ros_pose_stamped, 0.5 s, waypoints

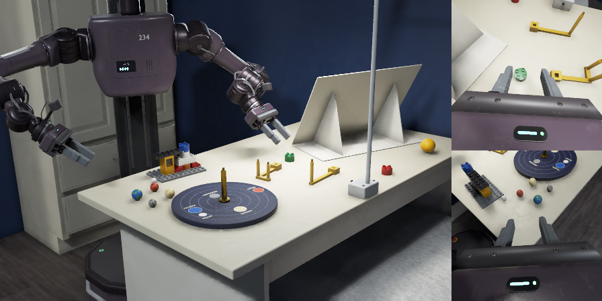R 557 -186 112, 22 79 -58, 96 -26 0, 45. L 444 415 78, 59 50 -64, 65 -76 0, 51. Base. Camera 2082 -149 604, -93 22 -31, 24 97 -3
right_pose: {position: {x: 0.5566, y: -0.1863, z: 0.1119}, orientation: {x: -0.705, y: -0.539, z: -0.366, w: 0.279}}
right_gripper: {position: 0.0447}
left_pose: {position: {x: 0.4441, y: 0.4152, z: 0.0778}, orientation: {x: -0.850, y: -0.312, z: -0.399, w: 0.146}}
left_gripper: {position: 0.0514}
base: {forward: 0.0000, left: 0.0000, turn_left: 0.000}

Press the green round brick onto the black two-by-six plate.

right_pose: {position: {x: 0.5568, y: -0.1861, z: 0.1115}, orientation: {x: -0.705, y: -0.539, z: -0.366, w: 0.279}}
left_pose: {position: {x: 0.4361, y: 0.4246, z: 0.0682}, orientation: {x: -0.842, y: -0.334, z: -0.394, w: 0.156}}
base: {forward: -0.0001, left: -0.0001, turn_left: 0.000}
